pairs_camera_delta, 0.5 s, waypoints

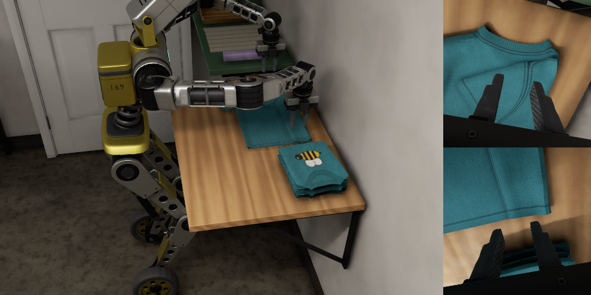R 275 -90 1845, 0 78 63, 99 -11 13, 33. L 196 -328 2135, 0 78 63, 99 -11 12, 34. Base. Camera 1186, 0 -78 -63

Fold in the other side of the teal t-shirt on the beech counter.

R: position x=-129 y=+19 z=-11 rotation rx=+0.0 ry=-0.1 rz=+0.1 | L: position x=-170 y=+60 z=-63 rotation rx=+0.0 ry=-0.1 rz=+0.1
